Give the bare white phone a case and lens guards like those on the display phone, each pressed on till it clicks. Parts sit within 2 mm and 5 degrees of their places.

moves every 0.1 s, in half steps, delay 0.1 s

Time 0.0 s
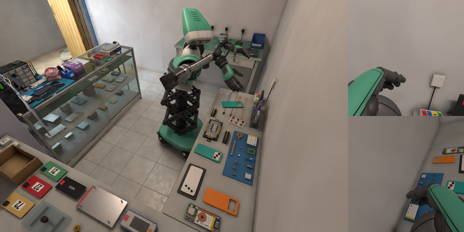C542 R600635477583554488475517405096t515488623i521606624m504606625r487607622l472604602e492635480 L639655602514554417405532505096t515512623i521394624m504394625r487393622l472396602e578706685

hold
R497492500e496492502 L498492499e499492502
R497478500e493474503 L497476500e496476505
R496458499e492454501 L496458502e494456508
R496446502e497446498 L496446502e494444508
R499442502e501446496 L497442500e498440506
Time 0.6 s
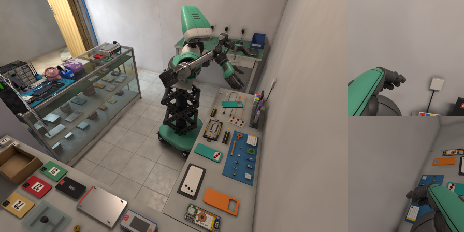C542 R599629477583554488475517405096t515488623i521606624m504606625r487607622l472604602e491630481 L639649602514554417405532505096t515512623i521394624m504394625r487393622l472396602e578701686

R502450501e504450495 L503450500e496444505
R503458500500500500500e501454496 L503458500500500500500e491450506
R503466500e498454496 L503468500e484456506
R503480500e496458499 L503482500e478466506
R503496500e497476500
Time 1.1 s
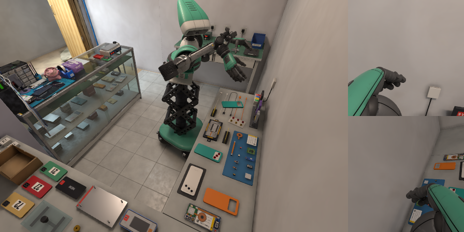C542 R599618477583554488475517405096t515488623i521606624m504606625r487607622l472604602e491617479 L639638602514554417405532505096t515512623i521394624m504394625r487393622l472396602e576687687

Re500494500
hold
hold
R500496500
B500498499
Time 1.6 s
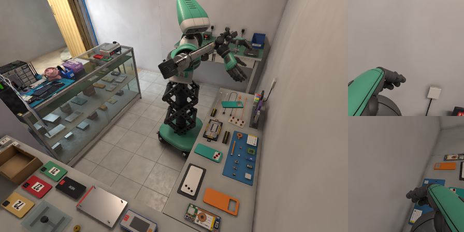C542 R600618477583554488475517405096t515488623i521606624m504606625r487607622l472604602e491615479 L639638602514554417405532505096t515512623i521394624m504394625r487393622l472396602e574685688

B499493496
B498485492
B496477488
B495470485
B494463481
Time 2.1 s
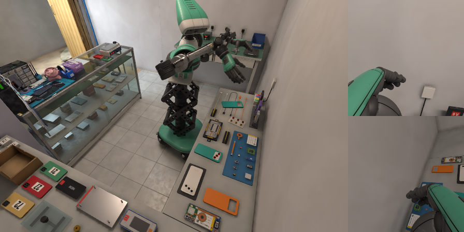C542 R595617470583554486473517405096t515488623i521606624m504606625r487607622l472604602e487615475 L638638593512554417405532507096t515512623i521394624m504394625r487393622l472396602e574685681

B494457478
B493453475
B492450474
B491448473
B491447472
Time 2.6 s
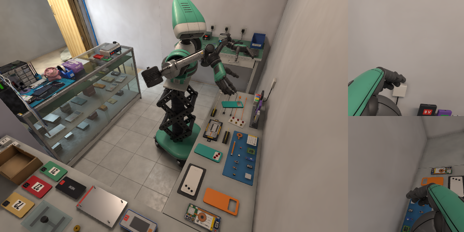C542 R576618441581554479465517408096t515488623i521606624m504606625r487607622l472604602e470615457 L629638561505554416406532515096t515512623i521394624m504394625r487393622l472396602e574685656

B492448472
B492449473
B492452475
B493457477
B494462480
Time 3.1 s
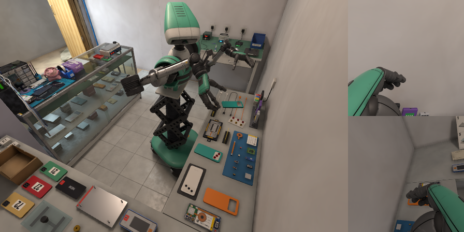C542 R552618411579554471456517412096t515488623i521606624m504606625r487607622l472604602e448615438 L616638526497554416408532524096t515512623i521394624m504394625r487393622l472396602e570685626

L501500506 B495468483
B496475487
B498483491
B499491496
hold
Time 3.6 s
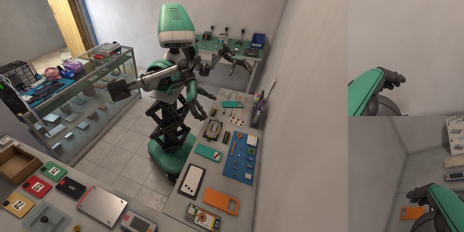C542 R538618397578554468452517414096t515488623i521606624m504606625r487607622l472604602e434615427 L607638508493554416410532528096t515512623i521394624m504394625r487393622l472396602e566685608

hold
hold
hold
hold
hold
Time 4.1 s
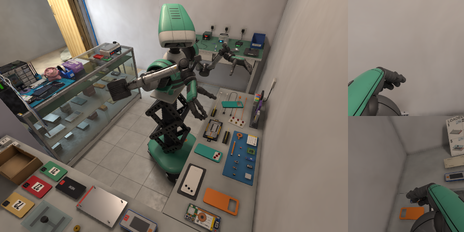C542 R538618398577554467452517414096t515488623i521606624m504606625r487607622l472604602e433615427 L608638509493554416410532528096t515512623i521394624m504394625r487393622l472396602e566685608

hold
hold
hold
Li499500500m500508500r500503501
Li497500500m500530494r500525500l501510505
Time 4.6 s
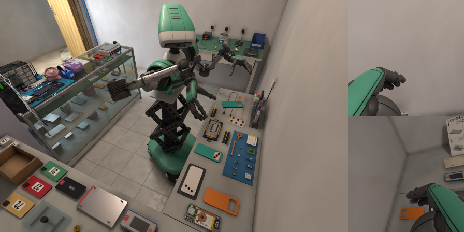C542 R538618398577554467452517414096t515488623i521606624m504606625r487607622l472604602e433615427 L608638509493554416410532528096t515512623i521394624m504394625r487393622l472396602e566685608

Li495500500m501553474r501555484l504540505
Li495500500m502551453r502559458l507562483
Lm502530457r502538446l506552457
Lr502513462l503525456
Ll500502475
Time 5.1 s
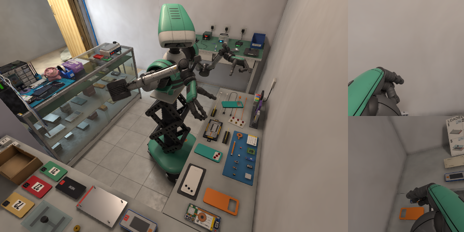C542 R538618398577554467452517414096t515488623i521606624m504606625r487607622l472604602e433615427 L607638509493554416410532528072t515512623i515395624m506455579r489460575l479462577e566685608

Lm500501498r500500496l500499491
L500502500t500499501i500506502l500499496
L504520505508510489500t500495502
L506544512519520477500
L508562516528526468500i500503501
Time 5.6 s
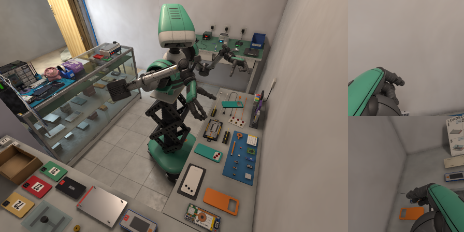C542 R538618397577554467452517414096t515488623i521606624m504606625r487607622l472604602e433615427 L608641509492558419413535534066t515509624i515400625m506457575r490460566l478461560e565685609

L508566516529528467500t500489502i500512502m500500498r500500498l501500498
L507566515529530467500t500498500i500501500m500499500r500500499l501500499
L507564515528530468500t500489502i500508501m500500498r500500498l501500498
L507566515528530468500t500504499i500493498m500500501r500500501l500500501
L507566515529528467500
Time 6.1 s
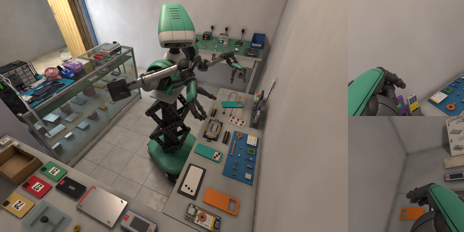C542 R538618398577554467452517414096t515488623i521606624m504606625r487607622l472604602e433615427 L610658514494578438437545563053t515500626i515408627m506456573r490460565l479461559e563680620

L507566515527528465500
L505566514529530467500
L504568515529530469500
L506570516531530471500
L507576517533532475500
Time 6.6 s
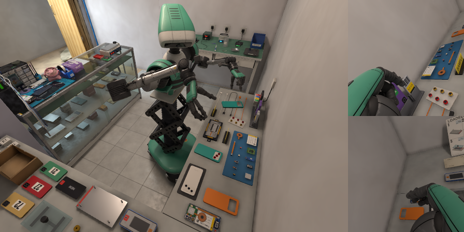C542 R538618398577554467452517414096t515488623i521606624m504606625r487607622l472604602e433615427 L612676519505592461469539587062t515505625i515401625m506457574r490460566l478461560e564675625

L509580519534534480500
L512582518536532491500
L513582519539528504500
L513578517536522511500
L511572513528516513500
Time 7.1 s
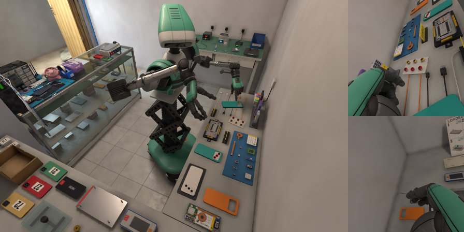C542 R538618398577554467452517414096t515488623i521606624m504606625r487607622l472604602e433615427 L614697524506599490497510599062t515505625i515401625m506457574r490460566l478461560e569673622

L505548506516510509500
L502520504
L499502502
hold
hold
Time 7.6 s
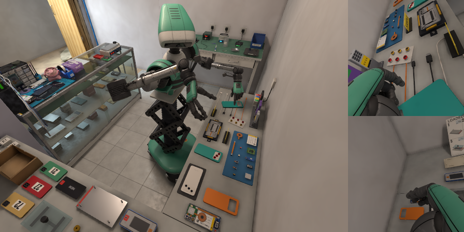C542 R538618398577554467452517414096t515488623i521606624m504606625r487607622l472604602e433615427 L615706526500600500503500600062t515505625i515401625m506457574r490460566l478461560e571674617

hold
L500524503500498500500
L501546506
L498552506499498502500
L500538503
L499528502
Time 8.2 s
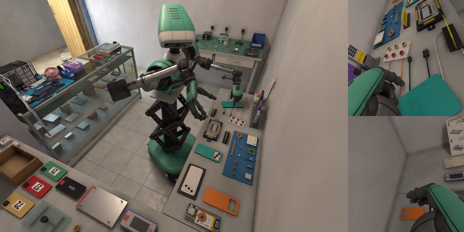C542 R538618398577554467452517414096t515488623i521606624m504606625r487607622l472604602e433615427 L615712527500600500502500600062t515505625i515401625m506457574r490460566l478461560e569676618

L500522500
hold
L500504500
hold
hold
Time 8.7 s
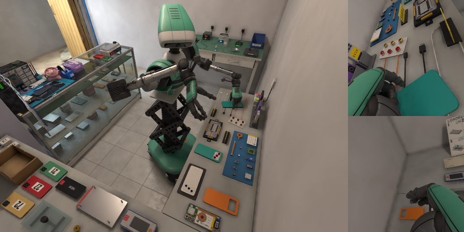C542 R538618398577554467452517414096t515488623i521606624m504606625r487607622l472604602e433615427 L615717527500600499502501600063t515506624i515401625m506457574r490460566l478461560e569677618

Lt500494500i500507500
Lt500490499i500512495
Lt500487495i500511494
Lt500489496i500506496
Lt500495500i500503501
Lt499496504i500510503m500500499r500500499l500500499
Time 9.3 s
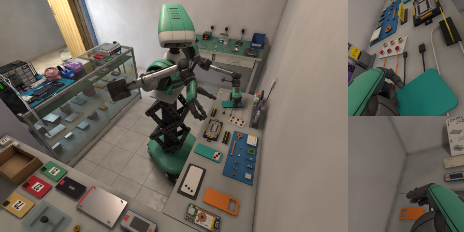C542 R538618398577554467452517414096t515488623i521606624m504606625r487607622l472604602e433615427 L615717527500600500502500600050t516497621i515408620m506457574r490460566l478461560e569677618

Lt499493504i501513502m500500497r500500497l501500497
Lt499491502i501516500
L500506503t500489501m500500497r500500497
Lt500487500i501514497m500500497r500500497l501500497
Lm500500497
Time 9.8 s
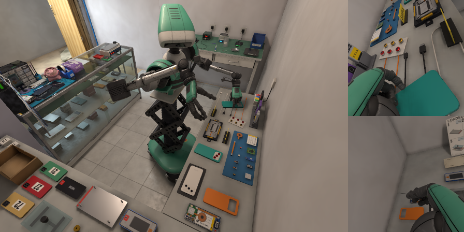C542 R538618398578554467452517414096t515488623i521606624m504606625r487607622l472604602e433615427 L615717527500600499502501600050t515499624i515411622m506456571r490460563l479461557e569677618

Li501513498m500500497r500500497
L500498503m500500497r500499497l500500498
L500486503
L502462501498500499500t501487501m500500497r500499497l500500498
L500438500t501487500i501510498m500500497l500499498
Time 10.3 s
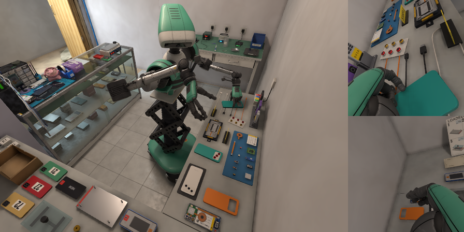C542 R538618398577554467452517414096t515488623i521606624m504606625r487607622l472604602e433615427 L615715527500600499502501600042t515494624i515418621m506456566r490459559l479460553e569676618

L500440500r500499498
L500466500t500497500m500499498l500499499
Lt500509497i499489501m500500510r500501509l500501508
Lt500508498i499491501
L500500500t500504500i500497500m500500507r500500506l501501505
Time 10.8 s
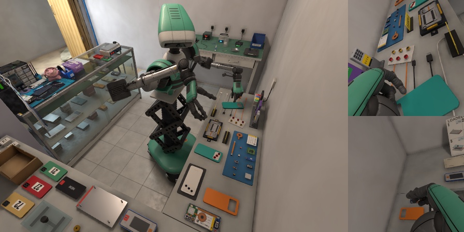C542 R538618398577554467452517414096t515488623i521606624m504606625r487607622l472604602e433615427 L615706527500600499501501600035t516488623i515419620m506457569r490460561l478461556e571674619

Lt500500502i500501501
Lt500505502i500495504m500500501r499500500l501500500
Lt499512501i499487506r500500501l500500501
Lt499514500i500487504
Li500490502m500500501r500500501
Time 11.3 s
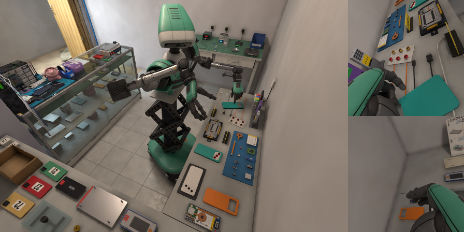C542 R538618398577554467452517414096t515488623i521606624m504606625r487607622l472604602e433615427 L615706527500600499501501600052t515499625i515408625m506457574r490460565l479461559e571674619

hold
hold
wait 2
L500498500502500501500
L500498500503500500500
hold
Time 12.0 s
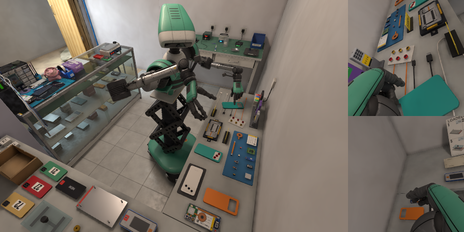C542 R538618398577554467452517414096t515488623i521606624m504606625r487607622l472604602e433615427 L615706527500600499501501600062t515506624i515401626m506457574r490460566l479461559e571674618

hold
hold
L500522490
L500544480502500501500
L498550482
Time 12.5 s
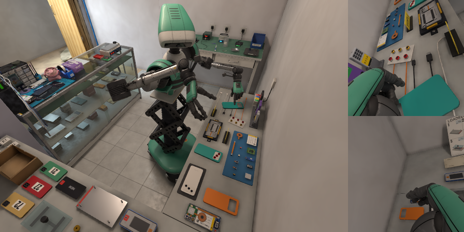C542 R538618398577554467452517414096t515488623i521606624m504606625r487607622l472604602e433615427 L615707526500600500501500600062t515506624i515401626m506457574r490460566l479461559e571674618

L500540493
L500532500
L499524502
hold
hold
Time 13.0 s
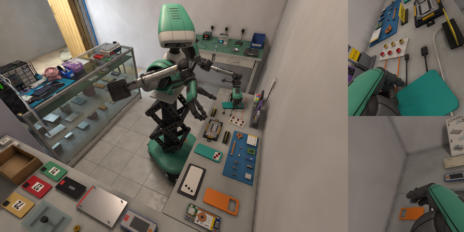C542 R538618398577554467452517414096t515488623i521606624m504606625r487607622l472604602e433615427 L615717524500600501502499600062t515506624i515401626m506457574r490460566l479461559e570677615

L500504500t500496501i500501500
Lt501492501i501505501m500500498r500500498l500500498
Lt501487502i501510502m500500497r500500497l501500497
L499504502t500487501i500511502m500500497
Lt500489501i500510502m500500497r500500497l501499497
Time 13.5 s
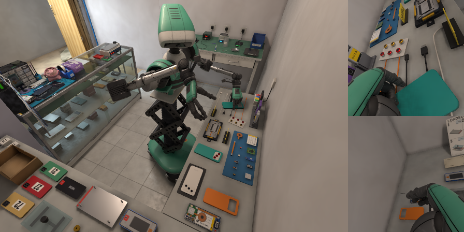C542 R538618398578554467452517414096t515488623i521606624m504606625r487607622l472604602e433615427 L615717524500600500502500600058t515502625i515403626m506456573r490460564l479461558e570677615

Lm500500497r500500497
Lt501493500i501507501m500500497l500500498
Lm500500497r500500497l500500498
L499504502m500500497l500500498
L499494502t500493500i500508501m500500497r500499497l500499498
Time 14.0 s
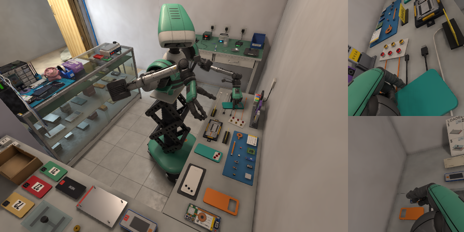C542 R538618398577554467452517414096t515488623i521606624m504606625r487607622l472604602e433615427 L615717524500600501502499600050t515497625i515406627m506456568r490460560l479460554e570677615

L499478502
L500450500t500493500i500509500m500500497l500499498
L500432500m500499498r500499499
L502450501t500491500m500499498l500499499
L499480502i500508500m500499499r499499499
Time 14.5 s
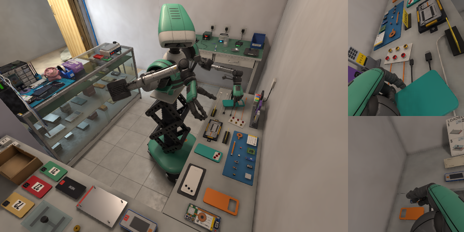C542 R538618398577554467452517414096t515488623i521606624m504606625r487607622l472604602e433615427 L615708524500600501501499600049t515496625i515408626m506456564r490459557l478459551e572675616

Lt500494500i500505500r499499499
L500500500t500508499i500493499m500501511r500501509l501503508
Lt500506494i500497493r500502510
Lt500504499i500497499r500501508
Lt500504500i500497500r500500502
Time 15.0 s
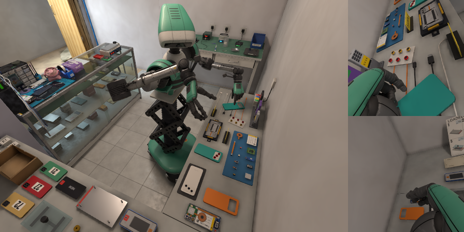C542 R538618398577554467452517414096t515488623i521606624m504606625r487607622l472604602e433615427 L615706524500600501501499600042t515492624i515413625m506457571r490460563l479461557e572674616

Lt500508502i500490502m500500501r500500501
Lt500511501i500489501
Lt500510500
Lt500506500i500497500
Lt500502500
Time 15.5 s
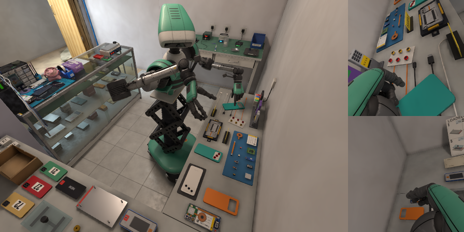C542 R538618398577554467452517414096t515488623i521606624m504606625r487607622l472604602e433615427 L615706524500600501502499600060t515503624i515401626m506457574r490460566l479461559e572674616

hold
hold
L500498500498500499500
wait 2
L498500499
L501510491502490501500
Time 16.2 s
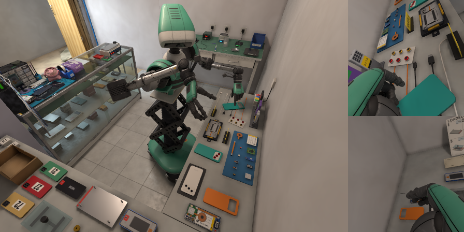C542 R538618398577554467452517414096t515488623i521606624m504606625r487607622l472604602e433615427 L615706524500600500502500600062t515505624i515401625m506457574r490460566l479461559e572674616

L504522484506480502500
L504536484506480502500
L504540491503488500500
L500538497
L500526500
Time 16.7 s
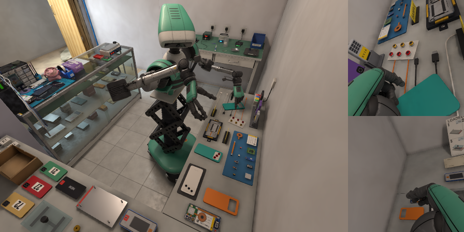C542 R538618398577554467452517414096t515488623i521606624m504606625r487607622l472604602e433615427 L616712521499600503490497599062t515505624i515401625m506457574r490460566l479461559e571677614

L500520500
L500518500
hold
hold
hold
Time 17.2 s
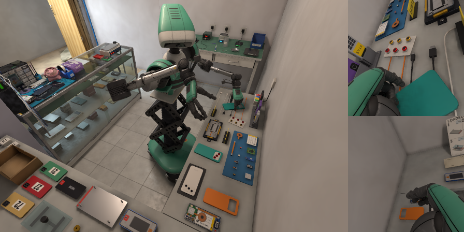C542 R538617398578554467452517414096t515488623i521606624m504606625r487607622l472604602e433615427 L616717521499600502490498599062t515505624i515401625m506457574r490460566l479461559e570678614

L502506501
Lt500496500i501503500
Lt500491500i500508500
Lt500489496i500512494
Lt500493499i500508501
Lt500492501i501512502m500500498r500500498l500499499
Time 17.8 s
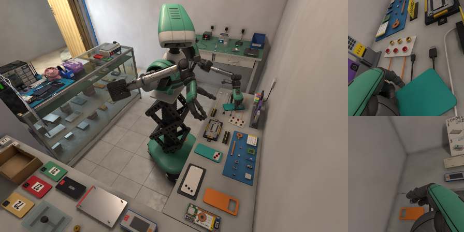C542 R538618398577554467452517414096t515488623i521606624m504606625r487607622l472604602e433615427 L616717521500600502490498599050t515497623i515407622m506457574r490460566l479461559e570678614

Lt501487502i501514504m500500497r500500497l501500497
Lt501486500m500500497
Li501514501m500500497r500500497l501500497
Lm500500497r500500497
Lt500488500m500500497l500500498
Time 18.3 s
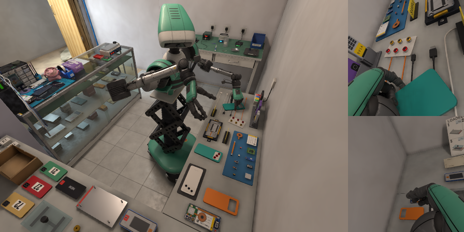C542 R538618398578554467452517414096t515488623i521606624m504606625r487607622l472604602e433615427 L616717521500600502490498599048t516495624i515407625m506456570r490460562l479461556e570678614

L499504502m500500497r500500497l500500498
L499494502
L499478502m500500497r500499497l500499498
L502450501503500500500
L500432500m500500497r500499498
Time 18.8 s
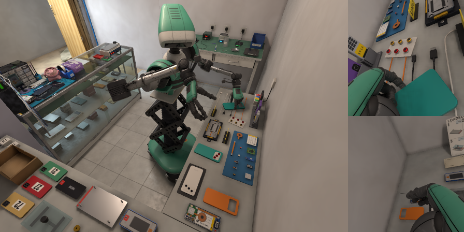C542 R538618398577554467452517414096t515488623i521606624m504606625r487607622l472604602e433615427 L616714521499600503490497599049t516496624i515408625m506456566r490460559l479460553e570678614

L500450500t500487500m500499498r500499498l500499499
L500480500
L500498500
Lm500499499r499499499l500499499
L500496500498500499500
L497482500493500490500
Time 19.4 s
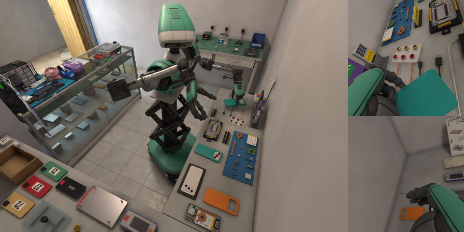C542 R538618398577554467452517414096t515488623i521606624m504606625r487607622l472604602e433615427 L616706521499600503490497599049t515496624i515408625m506455563r490458556l478459551e573675614

L496466502484500481500
L495456504480500476500
L495456504480500476500
L495456504480500476500
L496460505482500477500
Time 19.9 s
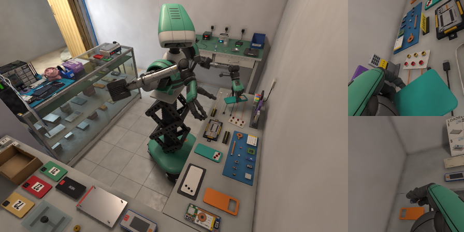C542 R538618398577554467452517414096t515488623i521606624m504606625r487607622l472604602e433615427 L615698521515598491490510599049t515496624i515408625m506455563r490458556l478458551e569674621

L499474502489500485500
L500490500
hold
L500500500
hold
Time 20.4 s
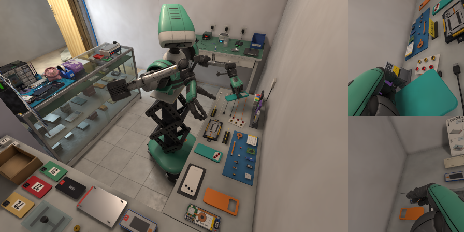C542 R538618398577554467452517414096t515488623i521606624m504606625r487607622l472604602e433615427 L616692521526595483492520598049t515496624i515408625m506455563r490458556l478458551e566673625

B502496494
B504490484
B507481472
Lt502487500r500499500 B510473461
B512466450
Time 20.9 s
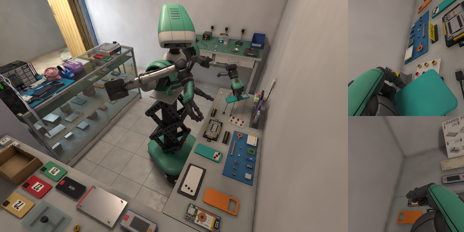C542 R532617393576554464449516416096t515488623i521606624m504606625r487607622l472604602e429615425 L615692514525595482496520598049t515496624i515408625m506455563r490458556l478458551e570673618

L497500493 B514460440
B515454432
B517450426
B517447421
B518445418
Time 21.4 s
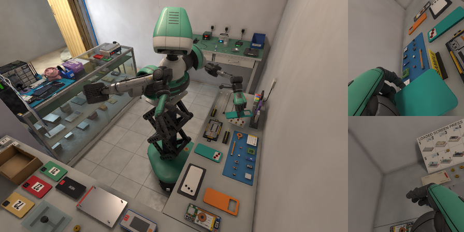C542 R498617365567554449432517429096t515488623i521606624m504606625r487607622l472604602e404615420 L604692465520595477517520597050t517496624i515408625m506455563r490457556l478458551e583673578

B518444416
Lt499486500 B518444417
B517446419
B517449424
B516453430
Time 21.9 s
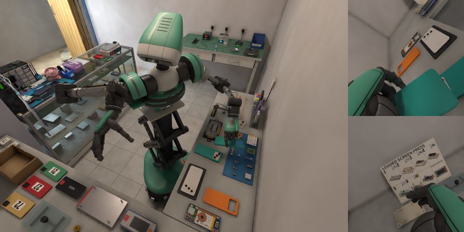C542 R443618341549554432414517452096t515488623i521606624m504606625r487607622l472604602e369615422 L574692407513595472544519588049t516496624i515408625m506455563r490457556l478458551e586673521

B515458438
B512464446
B510471456
B508478467
B506487479
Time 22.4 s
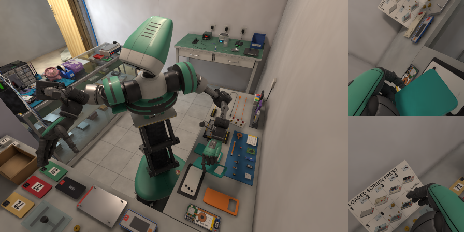C542 R399618335534554423406517471096t515488623i521606624m504606625r487607622l472604602e345615429 L541692371507595470562519576049t515496624i515408625m506455563r490457556l478458551e578673480

hold
hold
Lt502487500
hold
hold
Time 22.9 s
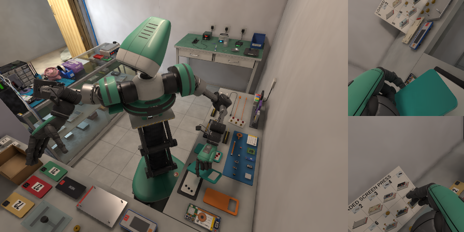C542 R393617336531554422405517474096t515488623i521606624m504606625r487607622l472604602e341615431 L536692366506595470564520574049t515496624i515408625m506455563r490457556l478458551e576673474

hold
hold
Lt499486500
hold
hold
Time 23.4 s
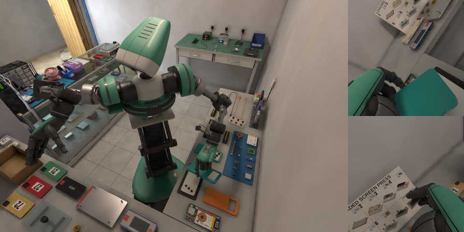C542 R393618335531554422405517475096t515488623i521606624m504606625r487607622l472604602e341615431 L536692366506595470564519574049t517496624i515408625m506455563r490457556l478458551e576673474

hold
L487498501505522496500
L479500502512542494500
L476498500516552492500
L478500499519552491500
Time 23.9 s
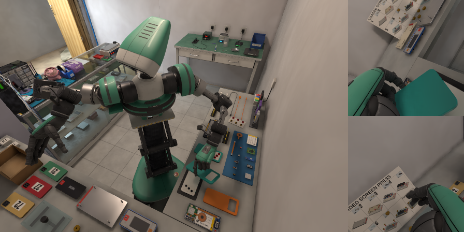C542 R393618336531554422405517475096t515488623i521606624m504606625r487607622l472604602e341615431 L533692366504596473575515565049t515496624i515408625m506455563r490457556l478458551e576672470

L478498499522552494500
L480498500522552496500
L480496500520552497500
L480498500515552496500
L480500500511554495500
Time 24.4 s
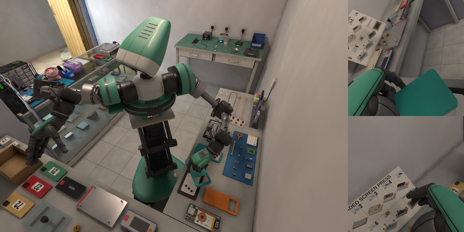C542 R393618335530554422405517475096t515488623i521606624m504606625r487607622l472604602e341615431 L528692367500599489597503526049t515496624i515408625m506455563r490457556l478458551e573670452

L480504500508556496500
L479508502508556496500
L476514502507554497500
L474528501507548497500
L477538501507542497500t502487500e480484463
